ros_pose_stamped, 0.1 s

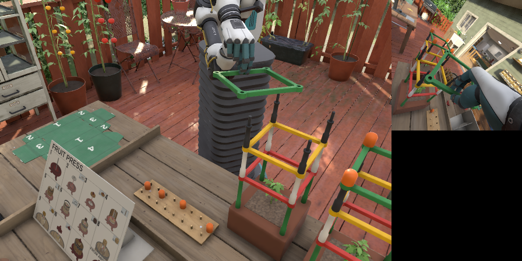R 588 -279 520, 28 -6 -96, 96 -3 28, 7, tips 14 35 125, 24 56 126, 6 57 126, -10 43 56, -22 41 51. Base. Camera 1276 -650 869, -76 26 -59, 32 95 0
pose: {position: {x: 0.5877, y: -0.2790, z: 0.5201}, orientation: {x: 0.715, y: 0.685, z: 0.082, w: 0.118}}
gripper: {position: 0.0069}
thumb: {thumb_x: 0.0144, thumb_y: 0.0347, thumb_z: 0.1245}
index: {index_x: 0.0242, index_y: 0.0560, index_z: 0.1262}
middle: {middle_x: 0.0056, middle_y: 0.0572, middle_z: 0.1256}
ring: {ring_x: -0.0103, ring_y: 0.0429, ring_z: 0.0560}
little: {little_x: -0.0220, little_y: 0.0415, little_z: 0.0507}
base: {forward: 0.0000, left: 0.0000, turn_left: 0.000}

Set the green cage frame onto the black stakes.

pose: {position: {x: 0.6265, y: -0.2676, z: 0.5403}, orientation: {x: 0.656, y: 0.741, z: 0.091, w: 0.110}}
gripper: {position: 0.0000}
thumb: {thumb_x: 0.0167, thumb_y: 0.0515, thumb_z: 0.1186}
index: {index_x: 0.0221, index_y: 0.0460, index_z: 0.1219}
middle: {middle_x: 0.0052, middle_y: 0.0477, middle_z: 0.1208}
ring: {ring_x: -0.0106, ring_y: 0.0423, ring_z: 0.0558}
little: {little_x: -0.0213, little_y: 0.0407, little_z: 0.0512}
base: {forward: 0.0002, left: 0.0001, turn_left: 0.000}
